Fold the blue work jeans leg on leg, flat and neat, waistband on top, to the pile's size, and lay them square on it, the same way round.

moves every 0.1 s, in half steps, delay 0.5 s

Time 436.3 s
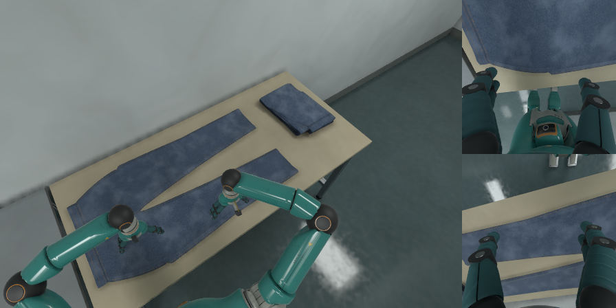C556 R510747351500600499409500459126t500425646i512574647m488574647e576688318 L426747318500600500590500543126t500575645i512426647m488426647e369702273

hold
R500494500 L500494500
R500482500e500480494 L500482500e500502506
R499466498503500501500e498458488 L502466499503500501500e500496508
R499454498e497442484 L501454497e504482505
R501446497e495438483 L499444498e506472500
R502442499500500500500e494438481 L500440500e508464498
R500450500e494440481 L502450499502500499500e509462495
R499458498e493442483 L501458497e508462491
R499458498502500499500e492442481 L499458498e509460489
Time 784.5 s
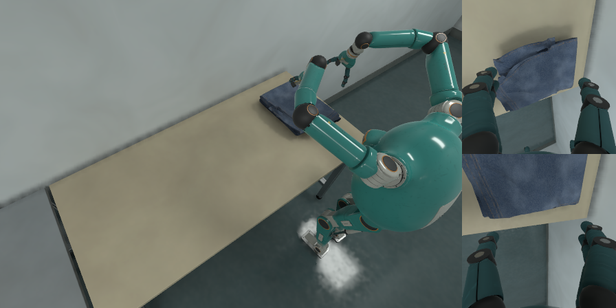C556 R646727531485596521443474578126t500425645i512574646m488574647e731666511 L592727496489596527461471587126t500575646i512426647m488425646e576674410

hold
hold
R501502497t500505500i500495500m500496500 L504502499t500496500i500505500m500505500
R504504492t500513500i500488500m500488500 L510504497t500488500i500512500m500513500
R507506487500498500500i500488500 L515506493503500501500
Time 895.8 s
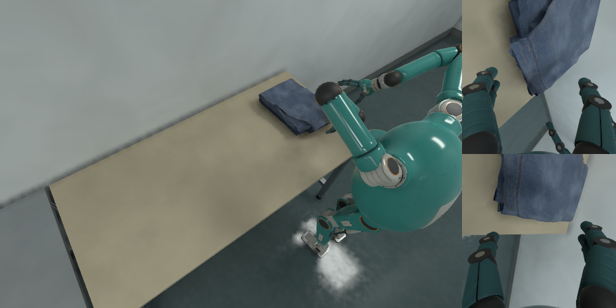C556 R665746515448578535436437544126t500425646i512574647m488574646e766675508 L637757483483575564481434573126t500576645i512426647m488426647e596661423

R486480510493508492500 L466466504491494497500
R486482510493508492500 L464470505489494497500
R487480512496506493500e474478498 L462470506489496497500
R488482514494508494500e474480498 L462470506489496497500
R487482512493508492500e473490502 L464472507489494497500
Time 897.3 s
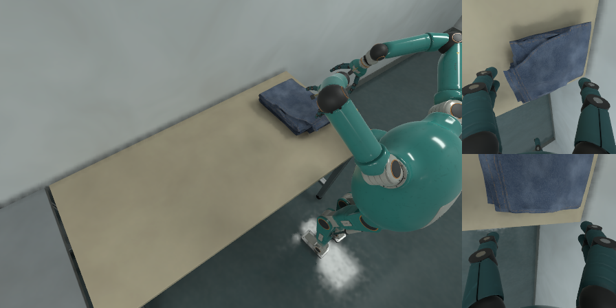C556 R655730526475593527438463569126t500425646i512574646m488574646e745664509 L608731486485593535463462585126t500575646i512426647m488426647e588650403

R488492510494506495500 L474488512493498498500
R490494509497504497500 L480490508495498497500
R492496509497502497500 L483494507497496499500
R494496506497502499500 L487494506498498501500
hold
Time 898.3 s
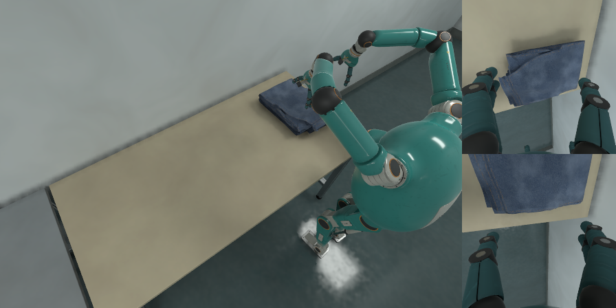C556 R649725532484597520442474578126t500425646i512574646m488574646e733664510 L595724492488597523457474586126t500575646i512426647m488426647e586654406

hold
hold
hold
hold
hold
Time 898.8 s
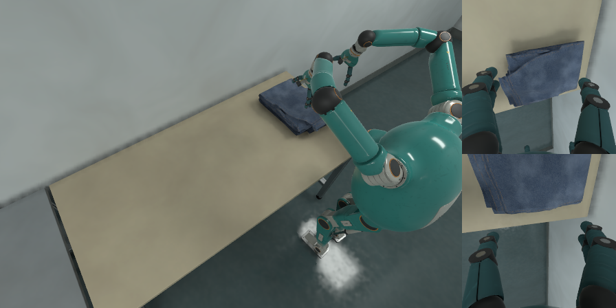C556 R649725532484597521442474578126t500425646i512574646m488574646e733664510 L595724492488597523457474586126t500575646i512426647m488426647e586654407

hold
hold
hold
hold
hold
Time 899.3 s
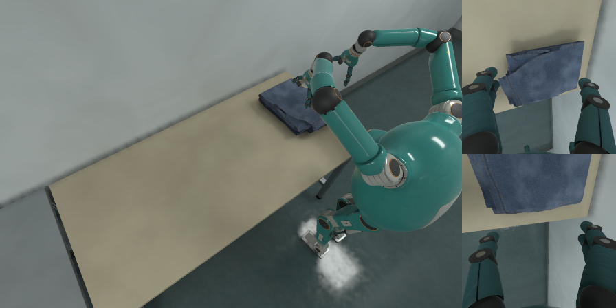C556 R649725532484597521442474578126t500425646i512574646m488574646e733664510 L595724492488597523457474586126t500575646i512426647m488426647e586654407

done
